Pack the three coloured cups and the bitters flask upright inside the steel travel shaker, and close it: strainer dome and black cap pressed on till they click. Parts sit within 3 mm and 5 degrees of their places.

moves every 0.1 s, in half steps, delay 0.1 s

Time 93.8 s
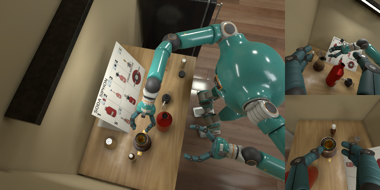C568 R485752316472572437405488528046t500468646i512531646m488531647e525728421 L538724286404504529525462589102t500561646i512441647m488441647e664738249

R501474605e486490603 L485526495498512501500t500494500i500511500m500511500
R500478608500502496500 L485526495497512502500t500494500i500511500m500511500
R499486609501502494500 L485528498497514502500t500493500i500511500m500511500
R499486609500502496500 L482528494498514504500t500492500i500511500m500511500
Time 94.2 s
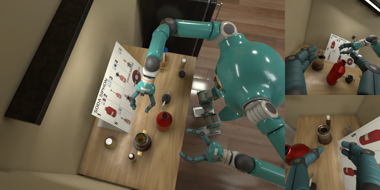C568 R485748336473572437405491530046t500468646i512531646m488531647e524727438 L536729285407503536533464587084t500555646i512453647m488453647e661743247

R499492609499502494500 L478532495497516502500t500491500i500512500m500512500
R500492608499504494500e520500593 L475538497495518503500t500491500i500512500m500512500
R499494609500504496500e527498594 L468544494493520504500t500491500i500512500m500512500
R499496609500502496500e531504589 L460548492490522504500t500492500i500505500m500505500
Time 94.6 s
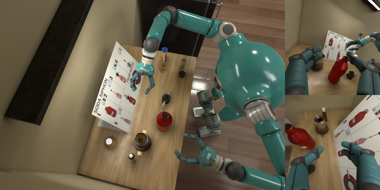C568 R485746364474573437406495533046t500468646i512531646m488531647e528728465 L529738284413502550546467582058t500543646i512468647m488468647e649764245

R499498606500502496500e535508584 L447554495486526504500t500489500i500505500m500505500
R499502609500502496500e540508581 L436560492484526505500t500488500
R499500606500502496500e544506576 L425556492479524504500t500499499i500503499m500503499
R499502602500502496500e546502568 L417550495472522503500t500496499i500505499m500505499
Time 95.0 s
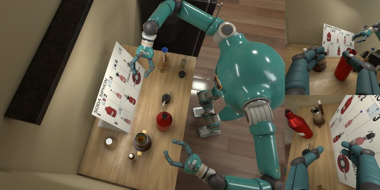C568 R485745387475573437406498535046t500468646i512531646m488531647e537729483 L516750283424506565563479575043t500532646i512472647m488472647e630773244

R500502580500502496500 L412538495468516501500i500501500m500501500
R499502552 L415528496466510498500t500492499i500503500m500503500
R500500526 L420516495464504494500t500491498i500504499m500504499
L427508496464500491500t500500501i500499500m500499500
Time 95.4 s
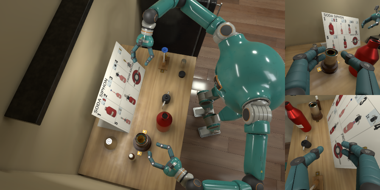C568 R485746400475573437407499536046t500468646i512531646m488531647e543729491 L500757283431521569570495571037t500529645i512475646m488475646e614769244

R500500500 L434500496466498490500t500501501i500497500m500497500
L439496495467496488500
L446494496467494488500
L450492495467494488500
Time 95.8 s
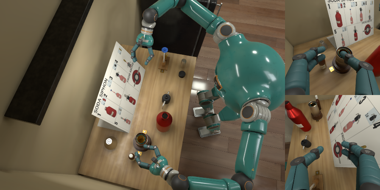C568 R485746400475573437407500536046t500468646i512531646m488531647e544729491 L484758282433546558569509572038t500528646i512473646m488473646e594755246

L458494493467496485500
R500500500 L466496490466498483500
L477504489469500484500
L485510488472504484500
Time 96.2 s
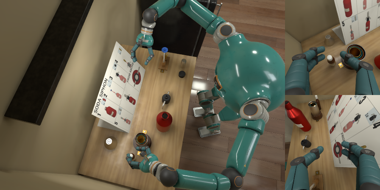C568 R485746400475573437407499536046t500468646i512531646m488531647e544729491 L476758280439566544570519569038t500528646i512473646m488473646e581748251

L494512487479506489500
L501510490487506494500
L503508493493504497500
L502504496496502498500
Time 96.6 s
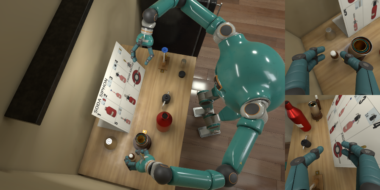C568 R485746400475573437407500536046t500468646i512531646m488531647e544729491 L476761277445574538574523564038t500528646i512473646m488473646e578746253

hold
hold
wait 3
L491522508499500503500t500495500i500504500m500504500
L481542514
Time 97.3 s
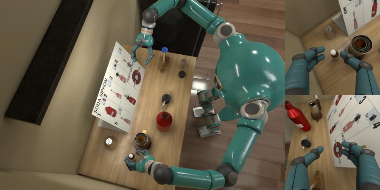C568 R485746400475573437407500536046t500468646i512531646m488531647e544729491 L476761277445574537574523563038t500528646i512473646m488473646e577747254

L482546513t500495500i500504500m500504500
L488538507t500495500i500504500m500504500
L495522503i500504500m500504500
L498506501t500497499i500501500m500501500
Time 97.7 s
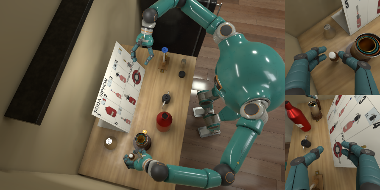C568 R485746400475573437407500536046t500468646i512531646m488531647e544730491 L472771280444574537574523563027t500522646i512478646m488478646e576751254

Lt500494498i500504499m500504499
Lt500496500i500504500m500504500
hold
Lt500498501i500503501m500503501
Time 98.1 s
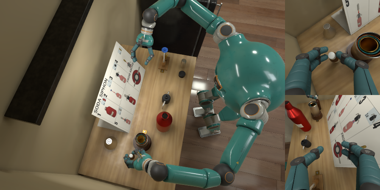C568 R485746400475573437407500536046t500468646i512531646m488531647e544729491 L472771280444574537574524563017t500517645i512482646m488482646e576751254

Lt500497501i500504501m500504501
Li500504500m500504500
Lt500498499i500501499m500502499
Lt500495497i500503498m500504498
Lt500492496i500504498m500505497
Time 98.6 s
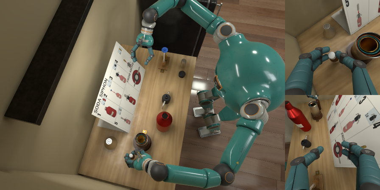C568 R485746400475573437407500536046t500468646i512531646m488531647e544729491 L472771280444574537574524563013t500515646i512486646m488484647e576751254

Lm500506498
hold
Li500502500m500508498
hold
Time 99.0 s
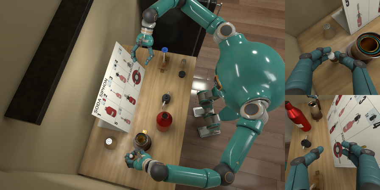C568 R485746400475573437407500536046t500468646i512531646m488531647e544729491 L472771280444574537574524563009t500513644i512489645m488483646e576751254

hold
L506478499t500495499
L511454495500498500500t500496499m500507498e509474495
L518430496499496503500i500499500
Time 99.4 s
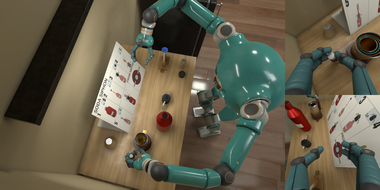C568 R485746400476573437407500536046t500468646i512531646m488531647e544729491 L473768279444574537574524563009t500513645i512490645m488484647e577748254

L525418499499496503500
L533414503500496500500
L536416509500496500500
L533426508
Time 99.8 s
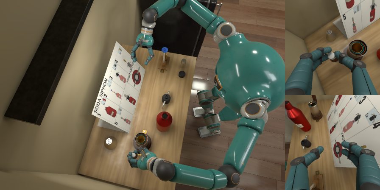C568 R485746400475573437407500536046t500468646i512531646m488531647e544729491 L479750279442574535571525566009t500513645i512489645m488484647e580740252

L527438502500498500500t500496499
L518458498
L511478498
hold
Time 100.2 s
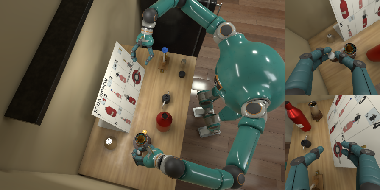C568 R485746400475573437407500536046t500468646i512531646m488531647e544729491 L484739280441574534570525567009t500513645i512489645m488484647e581736252

L500496500
hold
L500500500
hold
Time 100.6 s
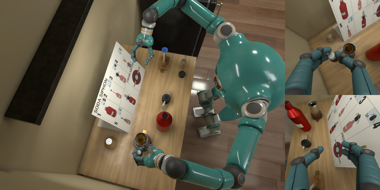C568 R485746400475573437407500536046t500468646i512531646m488531647e544729491 L485738280441574534570525567009t500513645i512489645m488484647e581736252

hold
hold
L501504528498500501500
L501506556
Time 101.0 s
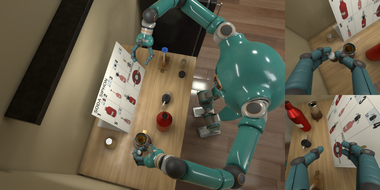C568 R485746400475573437407500536046t500468646i512531646m488531647e544729491 L485738280441573534570525567009t500513645i512489645m488484647e581737252

L499508571497500499500e491498505
L501510574496500500500
L503512562
L501514544
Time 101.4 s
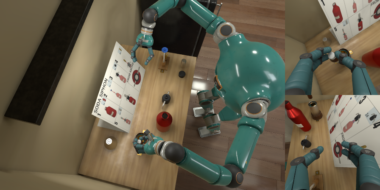C568 R485746400476573437407500536046t500468646i512531646m488531647e544729491 L485740296441574532570527566009t500513645i512489645m488484647e578737253

L499520524
L500524512
L500526504
L500530500
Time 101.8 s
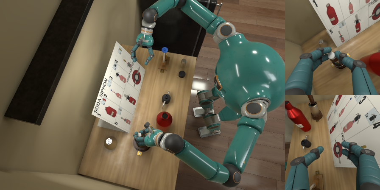C568 R485746400475573437407500536046t500468646i512531646m488531647e544729491 L485745301441574532570527566009t500513645i512489645m488484647e578739253

L502542499
L502554499
L502562499
L500562500
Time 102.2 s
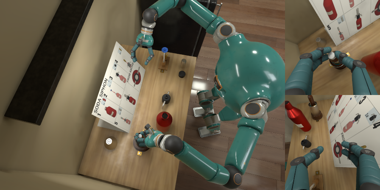C568 R485746400475573437407500536046t500468646i512531646m488531647e544729491 L485755301441574532570527566009t500513645i512489645m488484647e581744251

L500550500
L501534502t500497499m500505499
L502518499t500499500m500502500
Lt500501500i500499500m500499500
